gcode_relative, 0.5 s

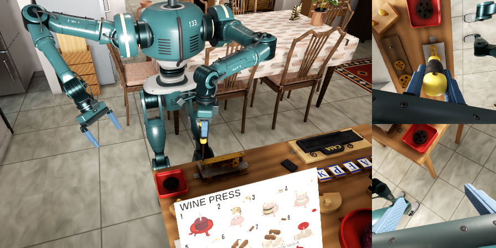R 339 -351 177, 36 37 -86, 71 -71 -1, 110. L 492 -9 242, -1 2 -100, -93 36 1, 33. Base. Camera 1154 -261 816, -76 21 -61, 28 96 -1

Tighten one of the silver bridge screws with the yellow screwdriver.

T2 G91 G1 X0.1 Y-0.2 Z-3.2 A0.0 B-0.1 C-5.0 S0.0
